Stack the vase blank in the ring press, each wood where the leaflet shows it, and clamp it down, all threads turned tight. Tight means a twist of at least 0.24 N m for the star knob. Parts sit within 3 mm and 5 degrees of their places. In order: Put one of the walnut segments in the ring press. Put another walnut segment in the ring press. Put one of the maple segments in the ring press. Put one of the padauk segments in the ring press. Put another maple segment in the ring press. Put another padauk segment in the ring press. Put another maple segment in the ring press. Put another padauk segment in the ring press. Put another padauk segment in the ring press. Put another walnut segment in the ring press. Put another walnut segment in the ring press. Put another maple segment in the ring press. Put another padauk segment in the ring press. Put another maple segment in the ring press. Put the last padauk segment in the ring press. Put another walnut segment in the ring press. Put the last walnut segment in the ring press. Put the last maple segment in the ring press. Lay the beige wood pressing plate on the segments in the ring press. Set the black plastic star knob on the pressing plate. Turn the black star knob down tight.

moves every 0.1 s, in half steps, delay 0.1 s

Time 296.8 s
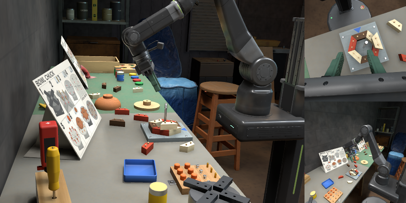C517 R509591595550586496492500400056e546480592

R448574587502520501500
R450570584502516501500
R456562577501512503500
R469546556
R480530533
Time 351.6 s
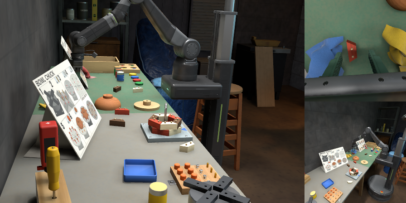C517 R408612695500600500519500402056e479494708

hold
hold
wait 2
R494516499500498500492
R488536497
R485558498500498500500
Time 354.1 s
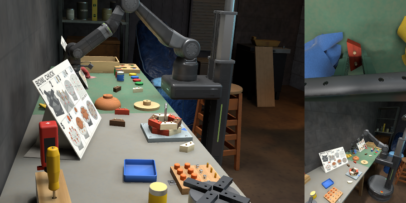C517 R405622694500600500522500402025e474501706

R539406461500486500500
R560420438500478500500
R573444423500470500500
R581468413501464498500
R585486411499462497500
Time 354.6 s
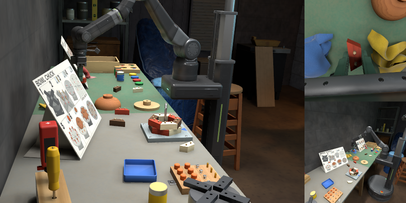C517 R419604678499600500541500409025e490487700

R586492409498460499500
R586496409498458499500
R586498409500458500500
R588500410500458500500
R586498409498458499500
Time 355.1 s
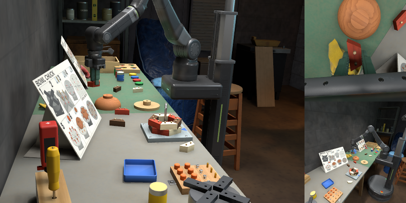C517 R442603652500600501573501432025e504484688

R585496411498458499500
R585498411500458500500
R586498409500458500500
R586498409498458499500
R587498412498458499500
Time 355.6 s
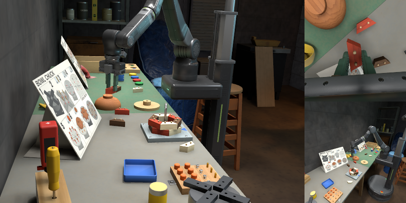C517 R465602626500600501594501466025e517486676

R585496411498458499500
R586496409500460500500
R586498409500460500500
R588498410498464499500
R584498412498470499500
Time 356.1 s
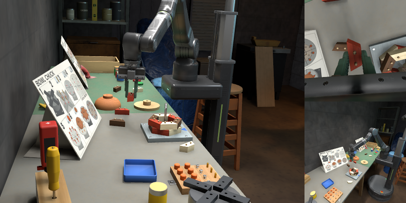C517 R491602597500600501600500508025e530492664

R579498417498480499500
R572498424498488499500
R553498445500492500500
R534498466
R515498486
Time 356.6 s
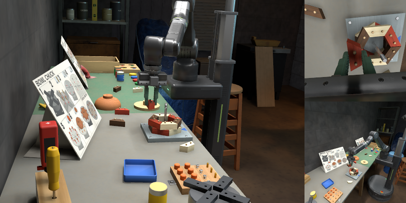C517 R507602579500600501598500520025e539500655

hold
hold
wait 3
R499498502
hold
hold
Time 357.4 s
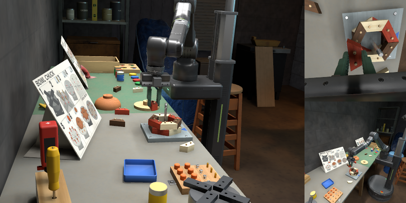C517 R508602578500600501598500520025e539501654

R501498503
hold
R502506504
R501522505
R504532505
R507534504498502499500
R507530504
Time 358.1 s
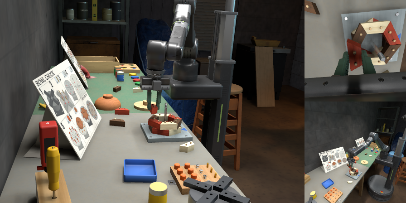C517 R508609579500600500598500520025e539503653

R502522504500500500500
R501516503
R502512501
R502508501
hold
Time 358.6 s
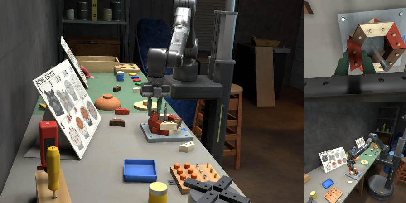C517 R509613579500600500598500520025e539505651

R501500503
hold
hold
R501500503500500500512
R501498503
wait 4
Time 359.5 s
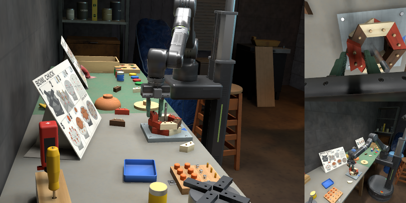C517 R509613579500600500598500520037e539505651

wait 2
R499480502
R500462504
R498450515
R496450535500502500500
R488462572502506501500
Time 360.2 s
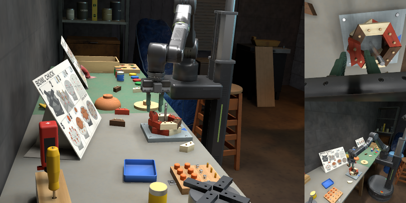C517 R508604582500600500598500519037e539498656

R479478606506512501500
R475492625509518501500
R477502630511524502519
R477508633513530501500
R477508633514534499500
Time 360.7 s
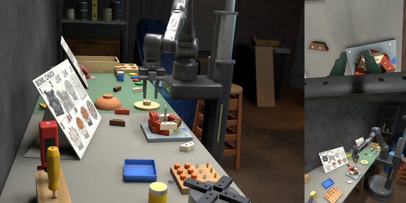C517 R503602612500600507600500503038e536483672

R476510632517534498500
R477510633517534498500
R477510633515534497500
R477508633515534497500
R478510631515536495500
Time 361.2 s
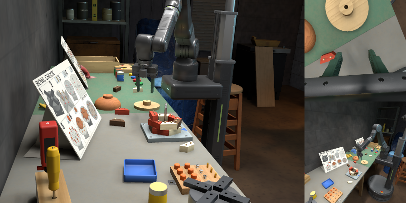C517 R498605648507598520596499470056e530475684

R480510632515536495500
R480508632515534495500
R481508631514534492500
R480510629514534492500
R480510629512534491500
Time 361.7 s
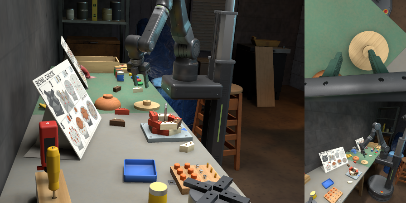C517 R493608684521594527580499440056e518473695

R481510628512534491500
R481508628512534491500
R481508628511530490500
R481510628508526491500
R479510622506518494500
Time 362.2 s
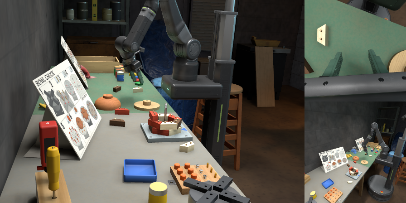C517 R488611723540588526556499417056e502475710

R482508610504510498500
R486506582503506499500
R490504552503502499500
R493502524
hold
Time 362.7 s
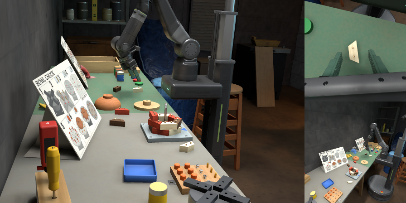C517 R485612742543587525551499414056e494476722

hold
hold
R502500501
hold
R503500499
hold
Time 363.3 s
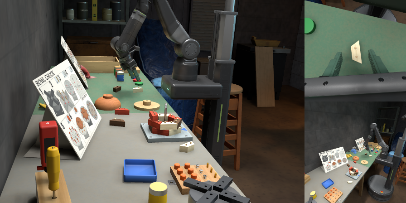C517 R484613742543587526551500414056e494477721

R503500499
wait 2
R505516503500498500492
R509536508500494500500
R513558510500494500500
R513570510500494500500
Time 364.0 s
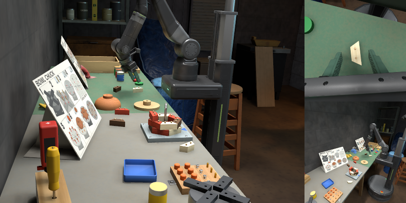C517 R486620743542586527554500416048e488482719

R510560506
R507540504
R505518503
hold
hold
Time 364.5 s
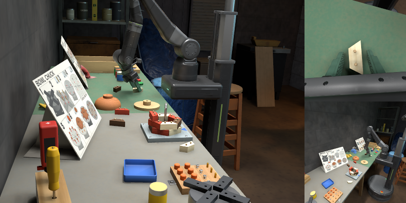C517 R488630744542586528555500417048e480490717

R500500500499500502460
R500500500499500502460
R502498501500500500460
R503498499500500500461
hold
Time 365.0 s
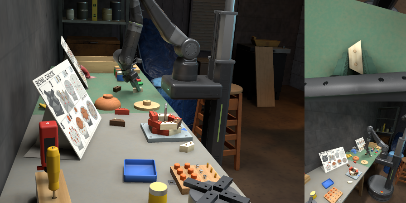C517 R488630744542587527555500417025e480489717

R502500501
hold
hold
R502482501
R502464497
R507442481
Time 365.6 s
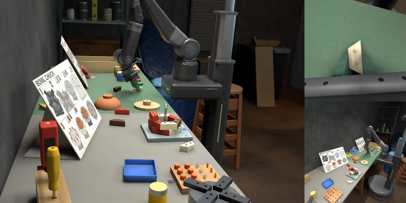C517 R487626744541587527555500417025e484486718

R511428458500502500500
R517434424500506500500
R520448398501510498500
R524460384501512498500
R527468379498516499500
